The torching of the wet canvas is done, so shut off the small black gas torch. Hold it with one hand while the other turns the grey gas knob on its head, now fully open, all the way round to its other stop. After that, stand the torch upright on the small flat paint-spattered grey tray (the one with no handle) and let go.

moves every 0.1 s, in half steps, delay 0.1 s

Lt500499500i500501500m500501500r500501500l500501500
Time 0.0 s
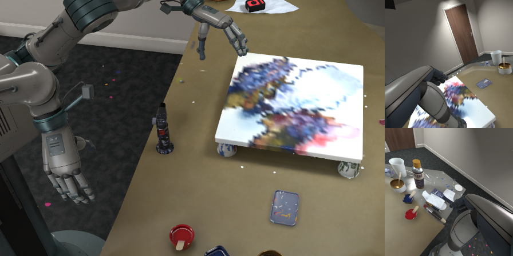C547 R440700405527593526504526404093t515490622i521603619m504605623r487605619l472601598e352631376 L514702503515591460411529534093t515510622i521397619m504395623r487394619l472398598e445639466

R503500501496496500500 L491510505495500503500t500488500i500511503m500512500r500512500l500508504
R507500501489490497500 L480526514488500507500
R511500503482484496500 L466544526479498512500t500489500i500508502m500511500r500511500
R515500506477478497500 L455556535472498516500i500506502r500503500l500505502
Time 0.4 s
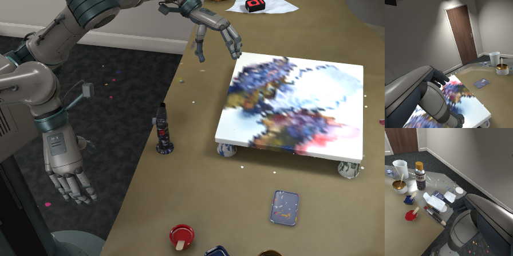C547 R441700405527594522509521403093t515490622i521603619m504605623r487605619l472601598e352631377 L511706504512588455410528532079t515500622i521406622m504405623r488405620l472405602e445638469

R517500506474474494500 L450562537469498518500t500496500m500504500r500504500
R516500505474474494500 L449564536467500519500t500494500i500507501m500501500
R516502505474476494500 L448564534467500519500t500498500i500501500m500502500l500499500
R518500504474476494500 L448566534469498518500t500494500i500504501m500502500l500501501
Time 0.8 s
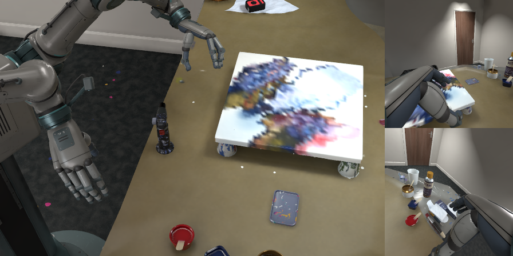C547 R444700405527596509527502404093t515490622i521603619m504605623r487605619l472601598e353629382 L500719511501576435406523525068t515494622i521413623m504409623r488410620l472409603e450639487

R516500505474474494500 L446566535469498518500t500501500i500498500m500501500l501502501
R515502503474474494500 L445566533467498519500l501502501
R515502503474474494500 L447564521467498519500
R516502505475476493500 L453562501469500518500
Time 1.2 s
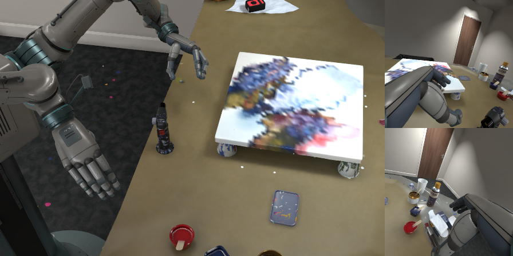C547 R448701406531595494547479414093t515490622i521603619m504605623r487605619l472601598e354627387 L486734518492555417403514518068t515494622i521411623m504411623r488410620l473410604e453649513

R517502502475476493500 L456560474470500517500
R515502503474476494500 L458558450470498517500
R514500501476476495500e506502499 L462552437472498516500
R513500502479480496500e507506489 L467546438476498514500
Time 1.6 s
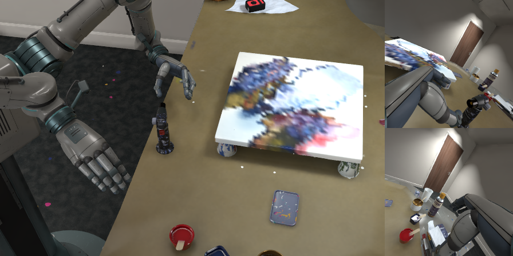C547 R452701406536592483559463428093t515490622i521603619m504605623r487605619l472602598e355626391 L478744510488535407401506515068t515494622i521411623m504411623r488410620l473410604e454657521

R510502501484484495500 L475536448481500511500
R507502501489488497500 L481526462486500508500
R504500502495494498500 L490514478492500507500
R501500502497498499500 L496506493
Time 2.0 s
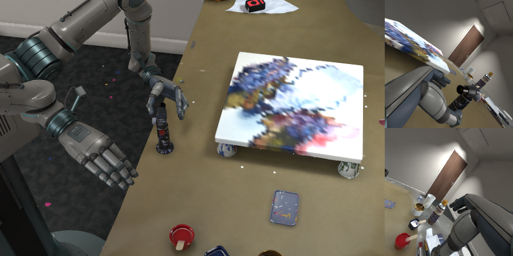C547 R454701406541589478565455439093t515490622i521603619m504605623r487605619l472602598e356626390 L473751500486521403401501514068t515494622i521411623m504411623r488410620l473410604e455664526

L499502498500500500500
L500500500
Lt500499500i500501500m500501500l500501500
L501504493t500495500i500505500m500505500r500504500l500504501
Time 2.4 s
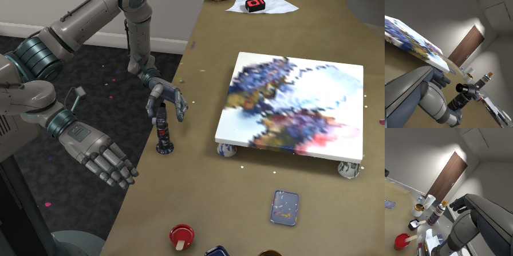C547 R454701406541588477565454440093t515490622i521603619m504605623r487605619l472602598e356626390 L473751500486521403401500514068t515494622i521411623m504411623r488410620l473410604e455665526

L500514479l500503501
L499522466500502500500i500505500m500505500r500504500l499500500
L499526457t500498500i500506500m500505500r500504500l500499500
L496524456i500506500m500505500r500504500l500501500
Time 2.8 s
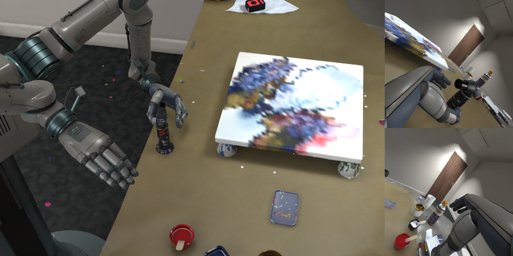C547 R454701406541588477565454440093t515490622i521603619m504605623r487605619l472602598e356626390 L472755493485521403401500515057t515489622i521418623m504417623r488415620l472412605e456667527

L496518465t500503500i500506500m500505500r500504500l500501500
L497512474i500505500m500505500r500505500l500502501
L496510481i500505500m500505500r500505500l500499500
L499506489i500505500m500505500r500505500
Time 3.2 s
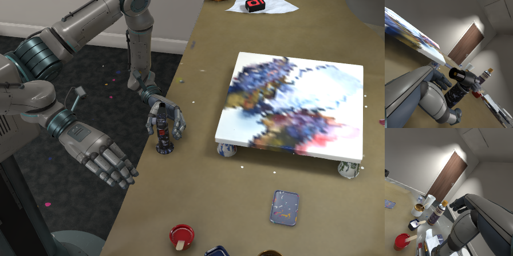C547 R454701406541588477565454440093t515490622i521603619m504605623r487605619l472602598e356626390 L472758487485521403401500515053t515491622i521424623m504422623r488420620l472414605e456669527

Li500505500m500505500r500505500l500503501
Li500505500m500506500r500505500
Li500505500m500505500r500505500l500504501
Li500505500m500505500r500506500l500505501
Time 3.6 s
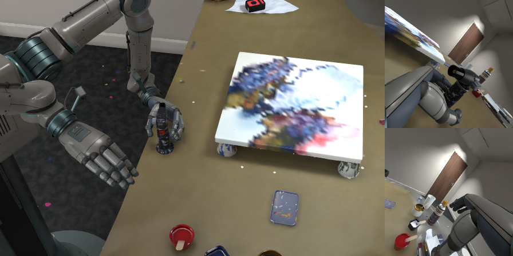C547 R454701406541588477565454440093t515490622i521603619m504605623r487605619l472602598e356626390 L471759486485521403401500515047t515492622i521431623m504430623r488426620l472417606e456669527

Li499500500m500505500r500506500
Li500499500m500505500r500506500l500502501
Li500498500m500506500r500506500
Ri498500500m500487501r500495501l500499500 Lm500506500r500506500l500502501
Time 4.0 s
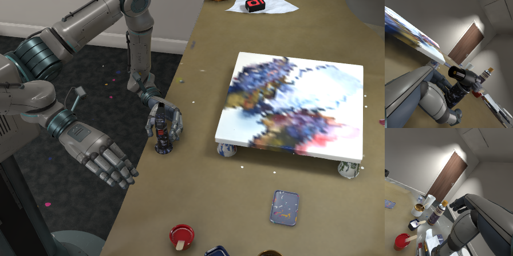C547 R454701406541588477565454440093t515490622i521603619m504605623r487605619l472602598e356626390 L472759486485521403401500515044t515492622i521431623m504435623r488434620l472420607e456669527

Ri496500500m500463495r500474502l501486506 Lm500506500r500506500l500504501
Ri495500500m501441477r501442488l504458504 Lt500497500i500502500m500501500l500509501
Rm502448467r503436465l508440486 Lt500494500i500504500m500500499r500503500l500517501
Rm502468469r504455461l508447469 Lt500494500m500500499r500502500l500515500
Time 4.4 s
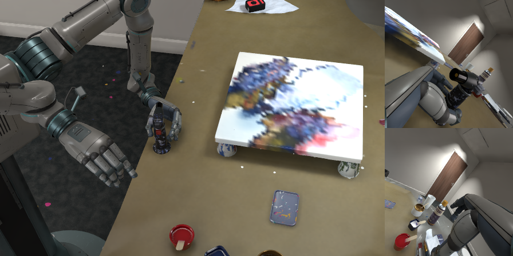C547 R454701406541588477565454440071t515490622i517603619m505549605r488551610l475562603e356626390 L472759486485521403401500515038t515489622i521433623m504439623r488440620l472429608e456669527

Ri499500500r503481469l507471469 Lt500494499i500504499m500502499r500503500l500511500
Rm501496492l503492485 Lt500495499i500504499m500504499r500504500l500506500
Rl502499497 Li500504499l500504500
Rm500499499r500499497l501499497 Lt500490498i500506499m500507498r500503499
